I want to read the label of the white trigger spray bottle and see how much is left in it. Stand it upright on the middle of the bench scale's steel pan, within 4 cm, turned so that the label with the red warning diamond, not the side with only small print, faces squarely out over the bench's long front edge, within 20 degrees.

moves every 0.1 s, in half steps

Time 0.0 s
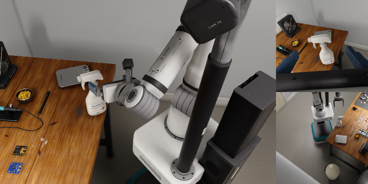C547 R479652401453544576588513547110e561583419

R500500500500500500475
R498500503491500506500
R496502509478498514500
R495504514468500517500
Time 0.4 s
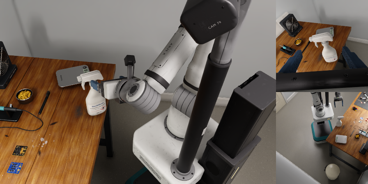C547 R478652402449549571586523545088e564583422

R495504514467500516500
R494504513465500514500
R495502514465502514500
R495502514464504513500
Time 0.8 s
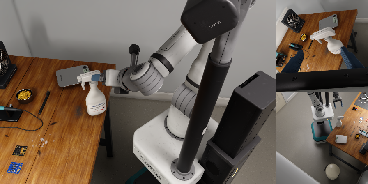C547 R477653405445561557583543535085e574586429

R494502513463504511500
R497502515464506509500
R497502518464508509500
R496502517464508506500
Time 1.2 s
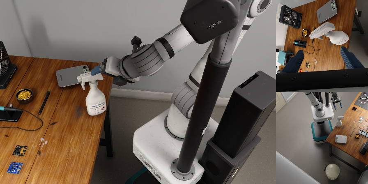C547 R476654409443571542581555517085e585589431

R496500517463510503500
R496500517463512503500
R496500519464512502500
R498498520466514503500
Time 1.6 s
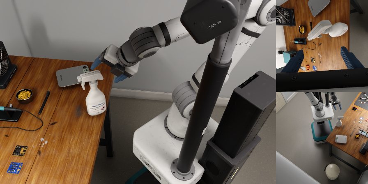C547 R475654413445580526581558494085e594591425

R495498521467516501500
R495500521467516498500
R497500522467518498500
R497500522467520498500
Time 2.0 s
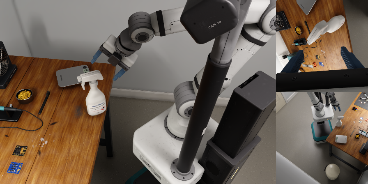C547 R474654417448585512579553469085e597592414

R495500524468520497500
R493502524469520495500
R493502524469522495500
R495502524471522496500
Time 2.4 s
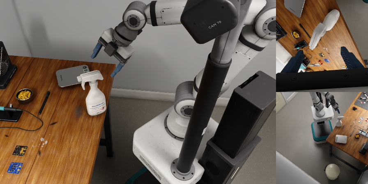C547 R472654423452588499574540446085e592590405

R494504523471524496500
R492504521471524496500
R490506520471524496500
R492508519470522494500
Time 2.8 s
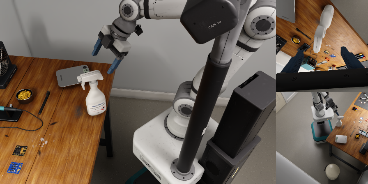C547 R470655427454588488564523427085e584587401

R492508519470522494500
R490510517470522494500
R490512515471522492500
R493510510479518492500
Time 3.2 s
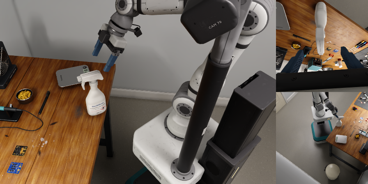C547 R468657431457587476552502415085e575585401

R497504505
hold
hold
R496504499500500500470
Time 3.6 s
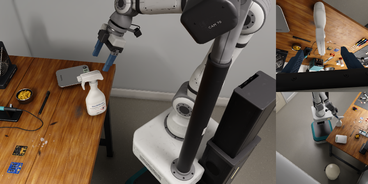C547 R468657431457587475550500413085e573584402

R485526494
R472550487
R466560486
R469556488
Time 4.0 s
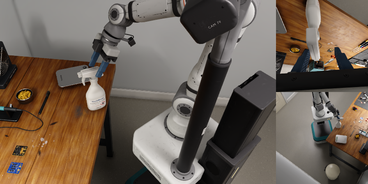C547 R462666429456586476550501413056e568583406

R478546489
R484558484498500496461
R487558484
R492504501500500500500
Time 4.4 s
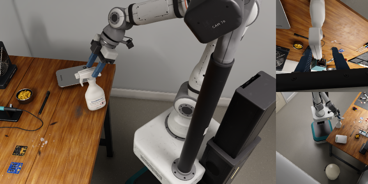C547 R460666428451585481549508413041e567583407

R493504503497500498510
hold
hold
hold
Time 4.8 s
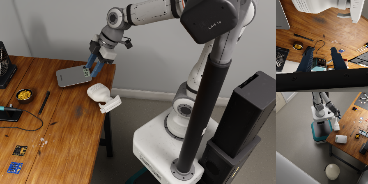C547 R459667429452585479549506413046e567583407

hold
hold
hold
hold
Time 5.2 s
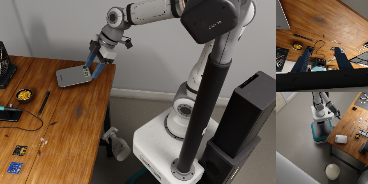C547 R459667429452585479549506413057e567583407

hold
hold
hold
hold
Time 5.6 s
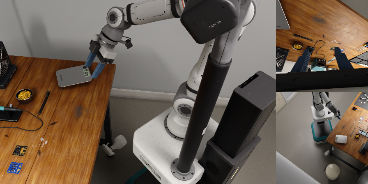C547 R459667429452585479549506413057e567583407

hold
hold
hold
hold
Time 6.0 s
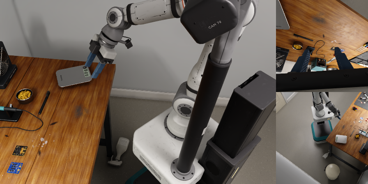C547 R459667429452585479549506413057e567583407

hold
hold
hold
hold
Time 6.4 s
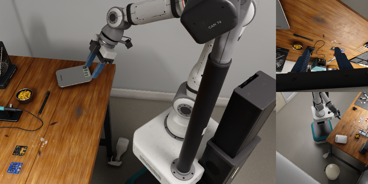C547 R459667429452585479549506413057e567583407

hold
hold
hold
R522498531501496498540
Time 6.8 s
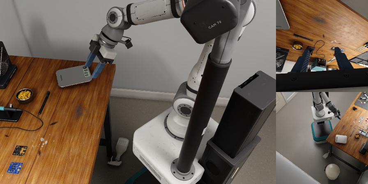C547 R459667429453585479549506413057e567583407

R544496563502490497540
R556496584502488497540
R558502591501488496540
R559508593501486496540
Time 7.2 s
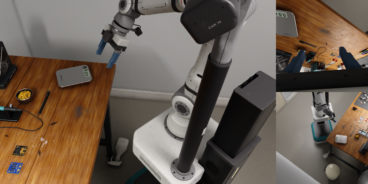C547 R471666448456587475557505418083e564583405

R559514596502486497500
R559520596502486497500
R558524595502486497500
R555532595502488497500
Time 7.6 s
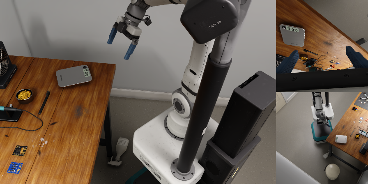C547 R483671468460587472565506424110e555582412

R552538596503488495500
R549544594503486495500
R548550591501486496500
R546556587501488496500
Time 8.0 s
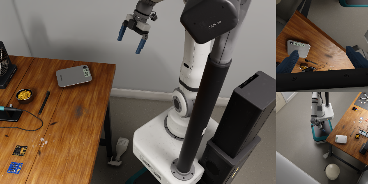C547 R493681489465589469572504431110e547584429

R543562585502488497500
R538570581503486495500
R535576579502486497500
R532582572502488497500
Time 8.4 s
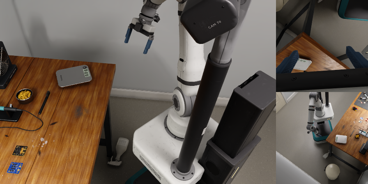C547 R500696506470590467579504439110e543590449

R530586568502488497500
R525590562502488497500
R519596556502488497500
R517600549502488497500
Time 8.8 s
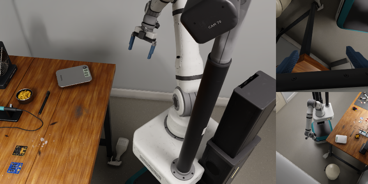C547 R505716519475590465584502446110e540601469

R514602542502490497500
R511604537504490498500
R507606532504490498500
R501608526502490497500
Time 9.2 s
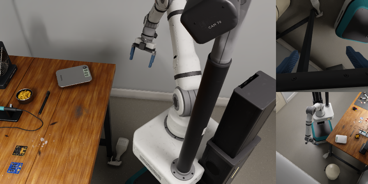C547 R507739527480591465588502453110e537615484

R498610520502490497500
R497610515501492498500
R495610511501492498500
R493610507502492497500
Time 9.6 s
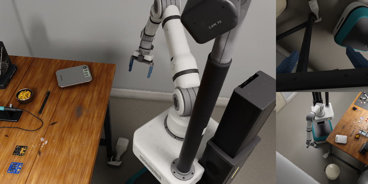C547 R506764530484592464591500459110e532633496

R489610502504492498500
R488610496503492500500
R488608496501492498500
R487600494501492498500
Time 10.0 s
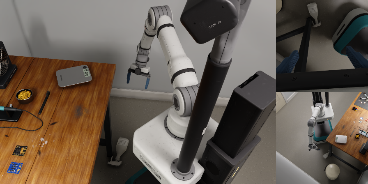C547 R503788529487592464594499465110e527651504

R486586492
R492550494503498500500
hold
hold
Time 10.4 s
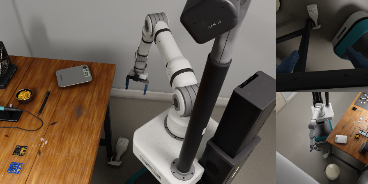C547 R502797528488593464594499467110e525661505

R500498500500500500500
hold
R500500500
R500506500
R500512500e500514500
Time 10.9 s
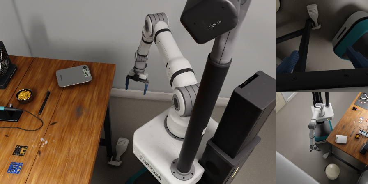C547 R502797528488593464594499467110e525662506

R500520500e500520500
R501526498e500526500
R500532500e500532500
R500540500e500540500
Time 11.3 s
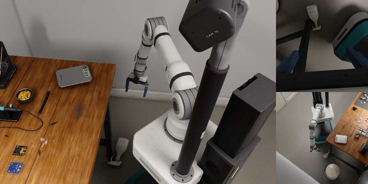C547 R502803528488593464594499467110e525667506

R500544500e500544500
R500548500e502548501
R500552500e500552503
R500542500e500544500
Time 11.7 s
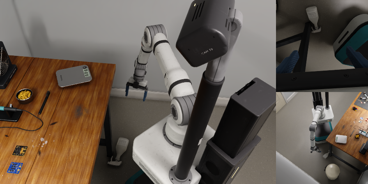C547 R502814528488593464594499467110e524678506

R501540498e500540500
R500540500e500540500
R500538500e500538500
R500534500e500536500
